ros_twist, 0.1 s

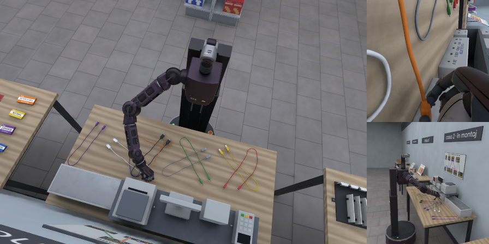R 599 -196 831, 71 0 -71, 1 100 0, 3, tips 13 27 91, 17 47 93, 5 38 52, -8 36 46, -18 36 42. Base. Camera 805 -4 2210, -43 -4 -90, -22 97 6

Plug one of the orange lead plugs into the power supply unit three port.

twist: {linear: {x: 0.047, y: -0.004, z: -0.013}, angular: {x: 0.00, y: 0.00, z: 0.00}}
gripper: {position: 0.000}
thumb: {thumb_x: 0.000, thumb_y: 0.000, thumb_z: 0.000}
index: {index_x: 0.000, index_y: 0.000, index_z: 0.000}
middle: {middle_x: 0.000, middle_y: 0.000, middle_z: 0.000}
ring: {ring_x: 0.000, ring_y: 0.000, ring_z: 0.000}
little: {little_x: 0.000, little_y: 0.000, little_z: 0.000}
cmd_vel: {linear: {x: 0.000, y: 0.000}, angular: {z: 0.00}}
